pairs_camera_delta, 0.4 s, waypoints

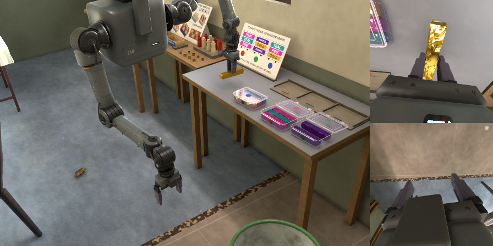R -66 307 1581, 6 84 54, -77 39 -51, 94. L 279 -318 2222, 7 84 54, -47 -45 76, 31. Base. Camera 1857, -6 -84 -54

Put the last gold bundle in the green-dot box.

R: position x=+0 y=+0 z=-1 | L: position x=+115 y=+47 z=-97 rotation rx=+2.0 ry=+22.3 rz=+14.7 grip=-4 | base forward=+0 left=+0 turn_left=+0.0
